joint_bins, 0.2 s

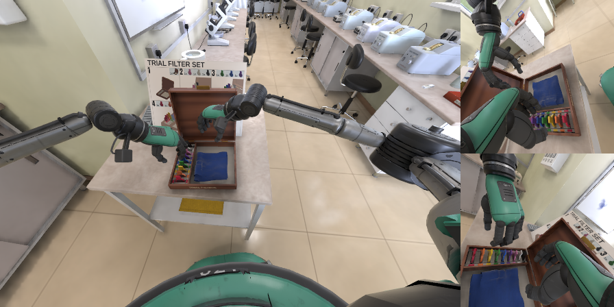R joints 69 39 -73 104 61 -48 19, 515 7 170, 9 18 -98, 68 71 19, 48, tips 15 16 124, 21 78 125, 4 78 125, -13 79 121, -28 81 109. L joints 71 61 -76 114 84 -56 -24, 448 139 139, 7 10 -99, -32 94 7, 35, tips 15 -22 124, 21 -72 125, 4 -72 126, -13 -72 121, -27 -74 109. Torso joints 296. Base. Head -7 46. Camera 111 -10 546, 63 -9 -77, -13 -99 1

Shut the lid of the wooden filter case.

136 125 129 132 113 110 167 127 128 128 128 128 128 128 128 128 128 128 128 128 128 128 128 126 137 131 128 131 132 140 93 128 128 128 128 128 128 128 128 128 128 128 128 128 128 128 129 128 128 128 128 128
